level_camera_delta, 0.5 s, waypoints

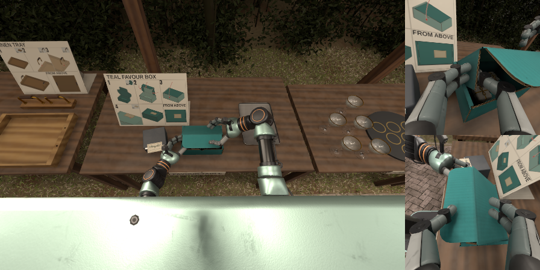R 41 641 348, -77 64 7, 0 -11 99, 58, tips 0 -38 145, 12 37 146, -12 37 146. L -101 708 353, 43 19 88, 90 -18 -40, 4, tips 0 9 146, 12 -10 147, -12 -13 147. Base. Camera 825, 0 88 47, 100 0 0

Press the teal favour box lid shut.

R500500500500500500501t500500500i500500500m500500500 L488488451500500500527t500515499i500487500m500489499 B500500500
